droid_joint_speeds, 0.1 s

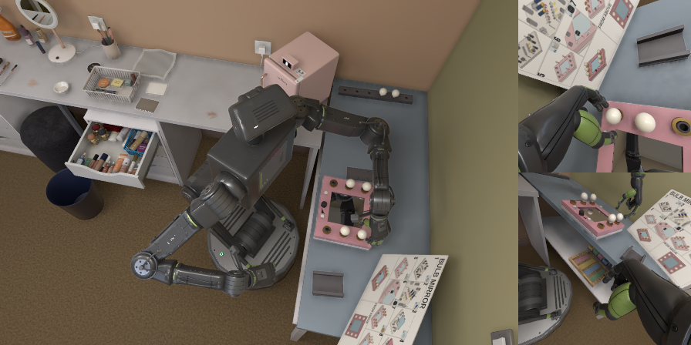R joints -40 57 21 135 86 -62 -24, 237 -244 65, -18 20 -96, 65 76 3, 26, tips 15 18 124, 15 75 126, 6 43 74, -10 40 66, -21 39 59. L joints 73 33 -79 97 67 -81 35, 478 98 104, -31 18 -93, -83 43 36, 49, tips 15 -15 124, 23 -79 125, 6 -79 125, -10 -41 66, -21 -39 59. Torso joints 389. Base. Camera 437 -542 1441, -29 40 -87, 81 59 0

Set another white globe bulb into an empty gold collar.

[0.00, 0.00, 0.00, 0.00, 0.00, 0.00, 0.00, 0.73, 0.000, 0.000, 0.000, 0.000, 0.000, 0.000, 0.000, 0.000, 0.000, 0.000, 0.000, 0.000, 0.000, 0.000, 0.000, 0.28, 0.13, -0.02, -0.11, 0.03, -0.46, -0.09, 0.49, 0.000, 0.000, 0.000, 0.000, 0.000, 0.000, 0.000, 0.000, 0.000, 0.000, 0.000, 0.000, 0.000, 0.000, 0.000, 0.000, 0.000, 0.000, 0.00]
